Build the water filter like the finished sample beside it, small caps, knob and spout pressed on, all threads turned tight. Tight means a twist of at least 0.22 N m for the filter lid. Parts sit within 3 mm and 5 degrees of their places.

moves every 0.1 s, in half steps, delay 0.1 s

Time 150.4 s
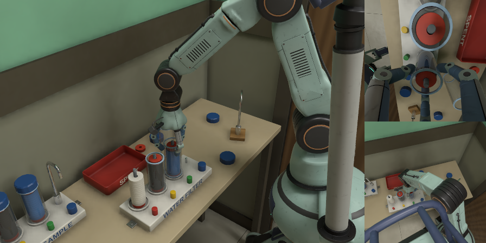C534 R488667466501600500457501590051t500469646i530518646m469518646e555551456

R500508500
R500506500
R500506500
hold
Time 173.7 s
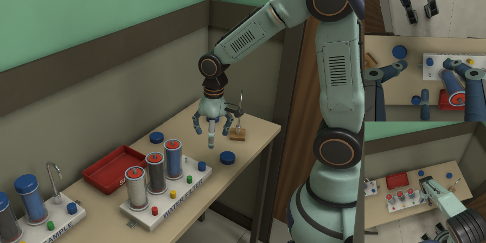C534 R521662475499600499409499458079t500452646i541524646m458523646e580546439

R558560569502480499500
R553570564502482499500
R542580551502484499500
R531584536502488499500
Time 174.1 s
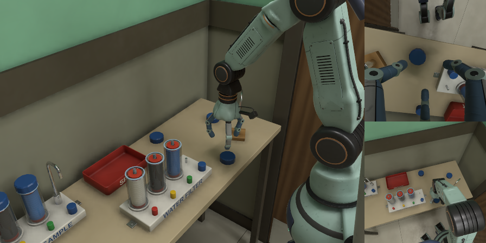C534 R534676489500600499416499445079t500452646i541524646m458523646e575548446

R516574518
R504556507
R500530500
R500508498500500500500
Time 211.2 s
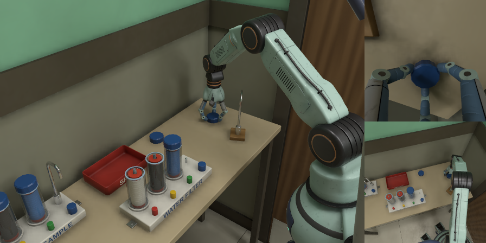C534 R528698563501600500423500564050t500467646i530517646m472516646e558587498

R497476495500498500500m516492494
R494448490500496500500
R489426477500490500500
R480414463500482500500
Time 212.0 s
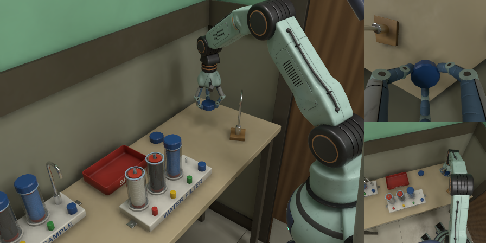C534 R520672547500600501409500541050t500467646i530517646m472516646e559569481

R462450425498464500500
R462456425500464500500
R462460425500464500500
R460462425498464500500
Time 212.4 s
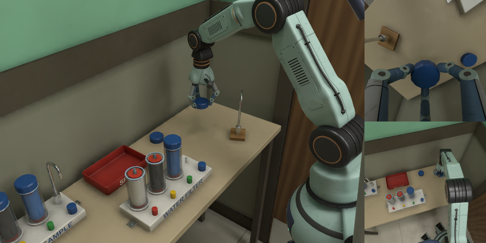C534 R513663532500600501402500519050t500467646i530517646m472516646e560563471

R461468427498464500500
R459470427498462500500
R462472425498464500500
R460474425500464500500
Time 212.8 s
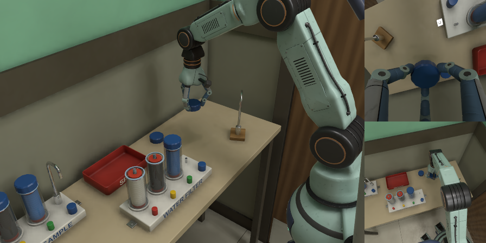C534 R504656516501600500400501491050t500467646i530517646m472516646e560558462

R462476425500464500500
R462478425498462500500
R460480425498464501500
R460482425498464501500
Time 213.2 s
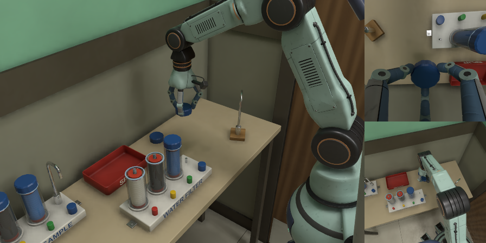C534 R496651500501600501407501464050t500467646i530517646m472516646e561555454

R462484425500464500500
R460486425500464500500
R460486425498464500500
R462488425498464500500
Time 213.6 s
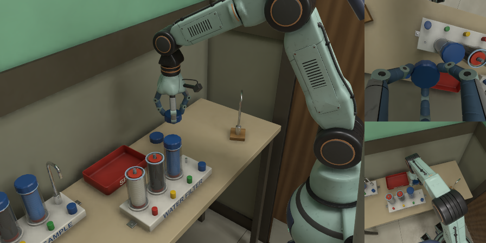C534 R487647484500600501420501440050t500467646i530517646m472516646e560554449

R462490425498464501500
R460492425500464502500
R462494425500464500500
R462496425498464500500
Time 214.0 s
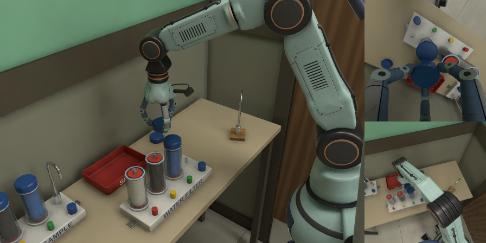C534 R479645467500600501439501421050t500467646i530517646m472516646e558555444

R460500425498464500500
R460502425500464500500
R462506425500464502500
R462510425498462501500
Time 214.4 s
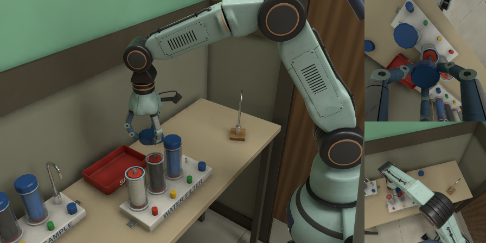C534 R469646449500600501466501406050t500467646i530517646m472516646e552558439

R463518428498464500500
R464526432500468500500
R474532451500476500500
R486534472500486502500
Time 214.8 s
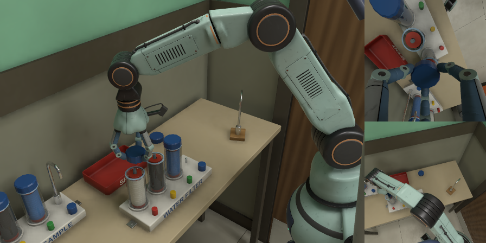C534 R462650436500600501488501401050t500467646i530517646m472516646e546561436

R494522488
R499508498
R500500500498500500500
Ri483492494m515492495
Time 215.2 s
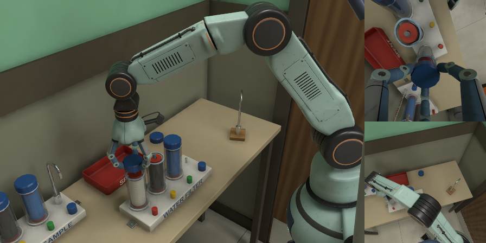C534 R461654433500600501492501400050t500467646i530517646m472516646e543563435

hold
R500500500
R502506500
R504512501
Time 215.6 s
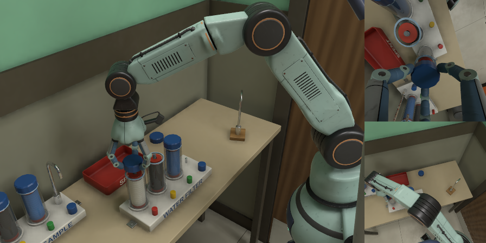C534 R461654433500600500492500400050t500467646i530517646m472516646e543563435

R502514500
R500514500
R500514500
R502514500
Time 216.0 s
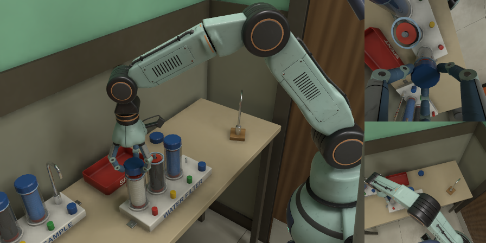C534 R462657434500600500492500400050t500467646i530517646m472516646e543564435

R500508500
hold
hold
R500502500500548500500
R500502500502598500500
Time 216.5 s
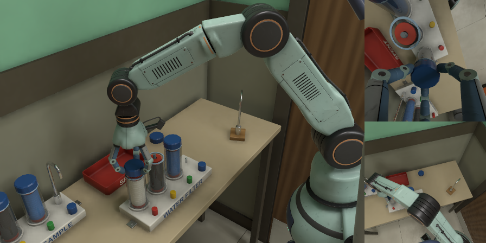C534 R462658434500600500492500400050t500467646i529517646m471516646e542564435

R500502500502616500500
R500502500500618500500
R500502500500616502500m517493494
R500502500500616500500
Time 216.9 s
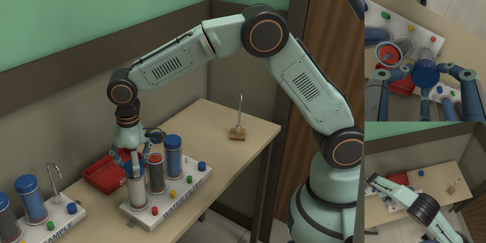C534 R462658434500600500423500436050t500467646i529517646m471516646e542564435

R500502500500618500500
R500502500500618500500
R500502500502618500500
R500502500500618500500
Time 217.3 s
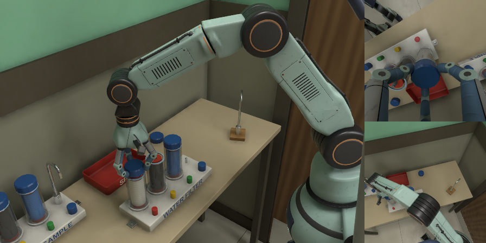C534 R462658434500600500402500518050t500467646i530517646m472516646e542564435

R500502500500618500500
R500502500500618500500
R500502500500618500500
R500502500500616500500
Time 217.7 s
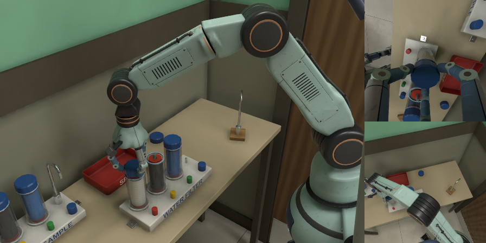C534 R462659434500600500451500587050t500467646i530517646m472516646e542564435

R500502500500616500500
R500502500500618500500
R500502500500618500500
R500502500500618500500
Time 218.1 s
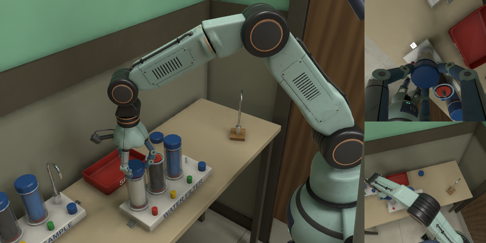C534 R462659434500600500535500594050t500467646i530517646m472516646e542564435

R500502500500620500500
R500502500500610500500
R500502500500566500500
R500502500498524500500
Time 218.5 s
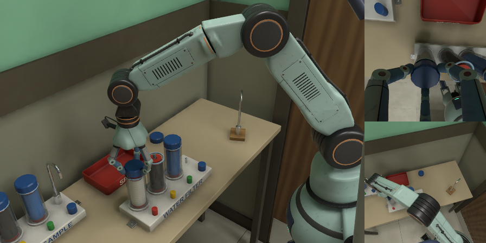C534 R462659434500600500594500534050t500467646i530517646m472516646e542564435

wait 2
R500502500500500500500t500509497i488494496m512494496
Rt500503499i496498499m504498499
Rt500499500i501500500m499501500
R500502500500498500500t500497500i502501500m497502500
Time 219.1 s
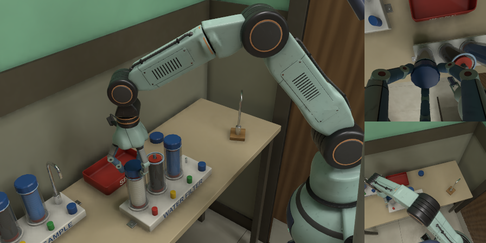C534 R462659433500600500597500523051t500467646i531517646m471516646e542564435

R500502500500494500500t500495500i504502500m496502500
R500500500500484500500t500494500i505503500m494503500
R500498500500448500500m496503500
R500498500500412500500i501501501
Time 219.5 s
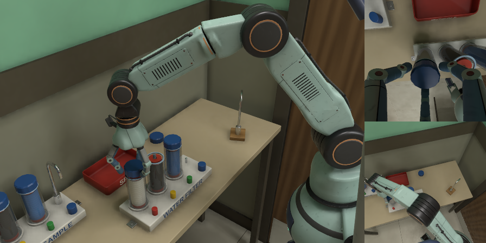C534 R462659434500600500594500534062t500461646i535520646m467519646e542564435

R500498500500394500500t500499501
R500496500498390500500
R500496500498390500500
R500498500500390500500
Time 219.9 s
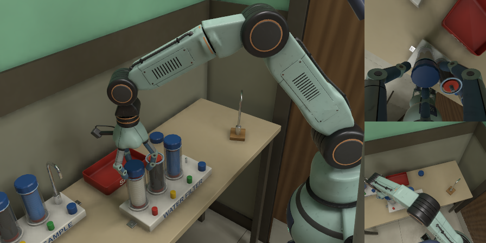C534 R462658433500600499543501590065t500459647i535520647m465520646e542564435

R500498500500390500500
R498498500500390500500
R498498500500390500500
R500500500500390500500
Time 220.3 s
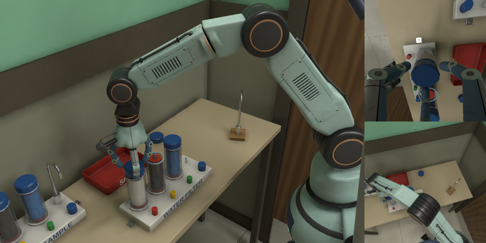C534 R462658433500600500462500593065t500459647i535520647m465521646e542564435

R500500500500388500500
R500500500500390500500
R500500500500390500500
R500500500500390500500
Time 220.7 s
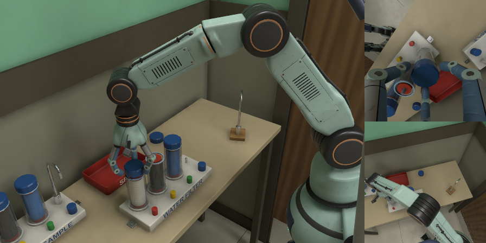C534 R462658433500600500406500534065t500459647i535520647m465521646e542564435

R500500500500390498500
R500500500500390498500
R500500500500390500500
R500500500500390500500
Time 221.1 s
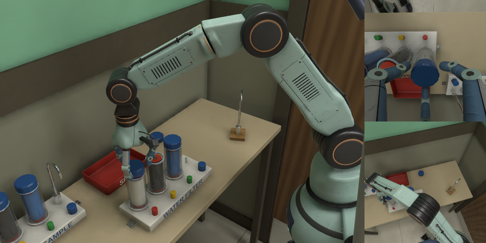C534 R462658433500600500411500454065t500459647i535520647m465521646e542564435

R500500500500390500500
R500500500500388500500
R500500500500390500500
R500500500500390500500
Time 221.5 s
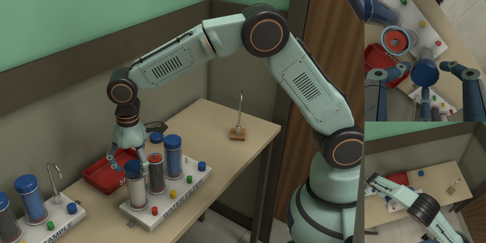C534 R462658433500600500474500403065t500459647i535520647m465521646e542564435

R500500500500390500500
R500500500500390500500
R500500500500390500500
R500500500500388500500
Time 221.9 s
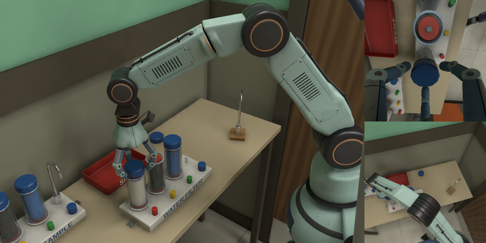C534 R462658433500600500553500416065t500459647i535520647m465521646e542564435

R500500500500390500500
R500500500500396500500
R500500500500434500500
hold
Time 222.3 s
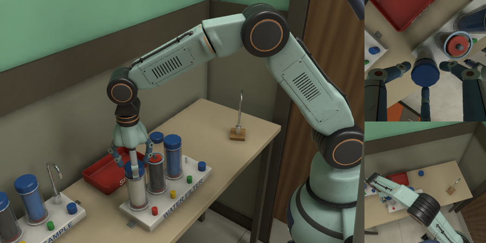C534 R462658433500600500597500477065t500459647i535520647m465521646e542564435

hold
R500500500500500500500
hold
Rt500505500i496498500m504497500
R500500500500502500500
Rt500506500i495498500
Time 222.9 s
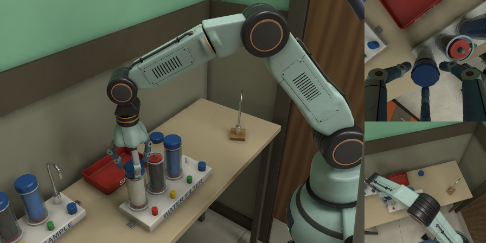C534 R462658433500600500598500481061t500462647i534519647m467520646e542564435

R500500500500502500500t500506500i496497500m504498500
R500500500500504500500t500506500i496497500m504498501
R500500500500506500500t500500499i500500499
R500500500500514500500t500505498i494497498m504497499
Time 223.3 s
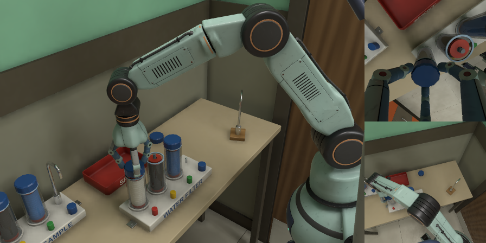C534 R462658433500600500598500478054t500466647i531518647m470518647e542564435

R502500500500550500500t500512496i486492495m512492495
R500500500500590500500t500518494i478488492m519488491
R500500500500606500500t500519494i478488492m520488492
R500498500500610500500m519489492
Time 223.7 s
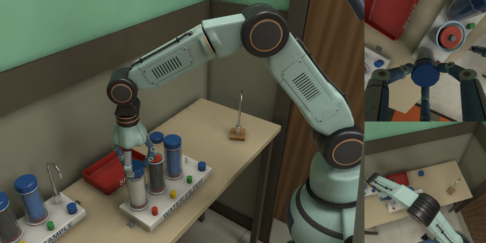C534 R462658433500600500578500437051t500467646i530517646m472516646e542564435

R502498500500612500500
R502498500500610500500i480487492
R500498500500610500500
R500498498500612500500
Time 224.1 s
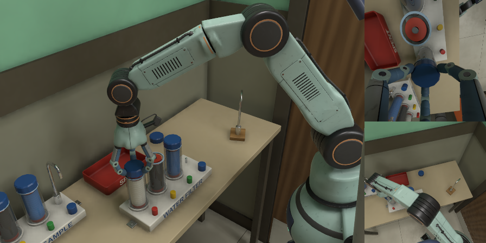C534 R462658434500600500506500400050t500467646i529518646m472516646e542564435

R500498498500610500500
R500498498500610500500
R500498498500612500500
R500498498500610500500
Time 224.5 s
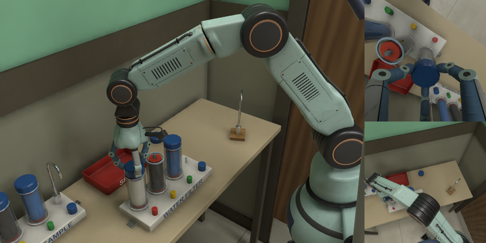C534 R462659434500600501430501428050t500467646i529517646m472516646e542564435

R500498498500610500500
R500498498500610502500
R500498498500612502500
R500496498500612502500
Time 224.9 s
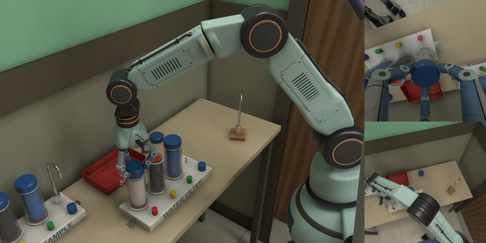C534 R462659434501600500400501502050t500467646i529517646m471516646e542564435

R500498498500610500500
R499498498500610500500
R498496500500610502500
R498496500500612502500t500517494i481486492
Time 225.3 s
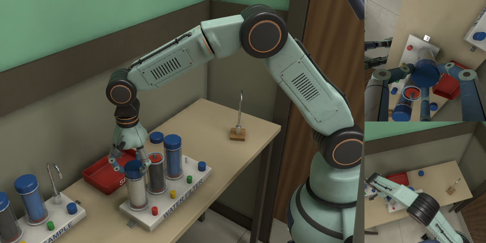C534 R462659434501600500434501575050t500467646i529518646m471516646e542564435

R498498500500612500500
R498498500502610500500
R500496500502610500500
R500496500501610502500
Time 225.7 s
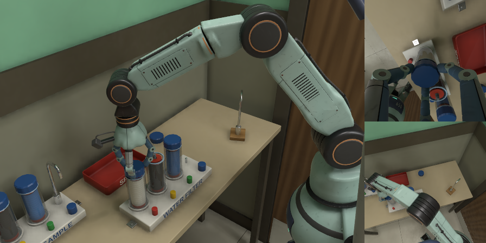C534 R462659433501600499512500599050t500467646i529517646m472517646e542564435

R498498500502608500500
R500498500500608500500
R500498500500610500500
R500498502500604500500
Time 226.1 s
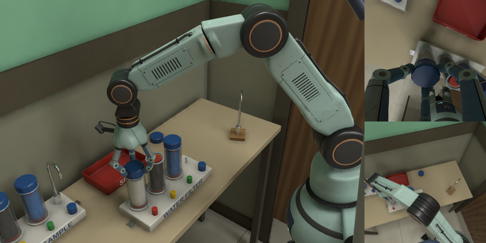C534 R462659433500600499581500559050t500467646i530517646m472517646e542564435

R500496500502564500500
R500496500502524500500
hold
hold
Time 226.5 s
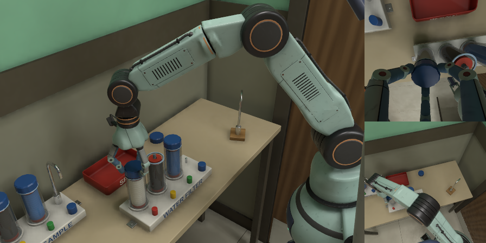C534 R462659433500600500597500524050t500467646i530517646m472517646e542564435

Rt500513496i485489494m515491494
R500496502500502500500t500504499i495496499m505497499
Rt500499500i501500500m499501500
R500498500500498500500t500497500i503501500m497501500
R500498500500494500500t500495500i504502500m496502500
R500500500500486498500t500494500i505503500m495503500
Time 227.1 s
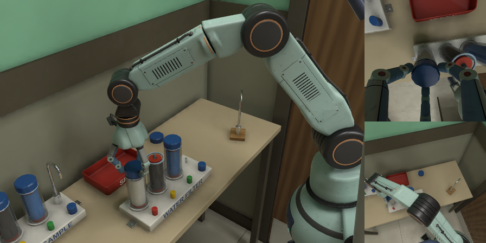C534 R462659433500600500597501524055t500465647i532518647m470518647e542564435

R502500500500450498500i503502500m496502500
R500502500500412500500t500498500i501501500
R500500500500392500500
R500500500500388500500
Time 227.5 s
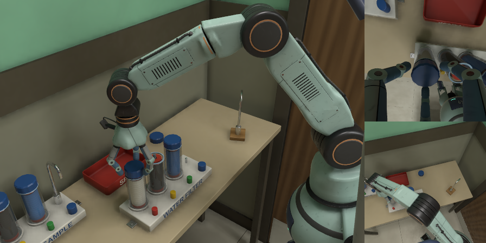C534 R462659433500600500582500557065t500460647i535521647m465520647e542564435

R500500500498390500500
R500500500498392500500
R500500500500390500500
R500500500500390500500
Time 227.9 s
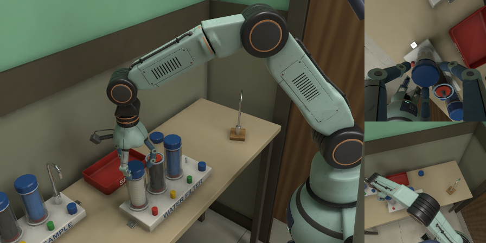C534 R462659433500600499513501599065t500460647i535521647m465520647e542564435

R500500500500388500500
R500500500500390500500
R500500500500388500500
R500500500500388500500
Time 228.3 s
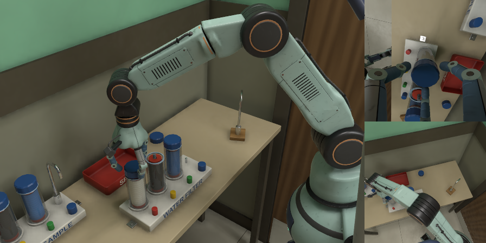C534 R462659433500600500436500577065t500460647i535521647m465520647e542564435

R500500500500388500500
R500500500500388500500
R500500500500390500500
R500500500500390498500
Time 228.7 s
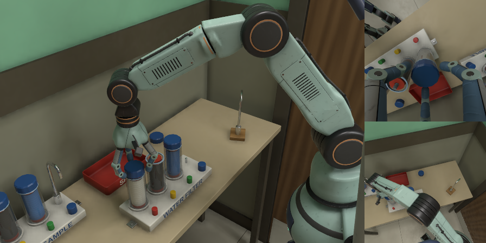C534 R462659433500600500400500504065t500460647i535521647m465520647e542564435

R500500500500388498500
R500500500500388500500
R500500500500388500500
R500500500500388500500
